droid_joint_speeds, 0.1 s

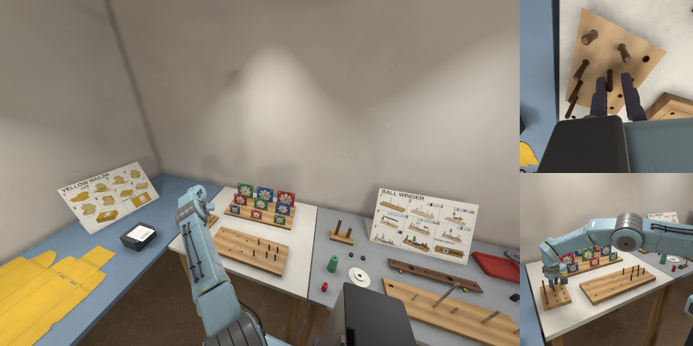R joints 38 79 -24 41 8 63 -12, 573 -533 59, 8 -15 -99, -86 -50 0, 20. Torso joints 583. Base. Camera -29 99 816, 30 -82 -50, -94 -34 0

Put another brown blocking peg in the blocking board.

[0.00, 0.00, 0.00, 0.01, 0.00, -0.02, 0.00, 0.72, 0.000, 0.000, 0.000, 0.00]
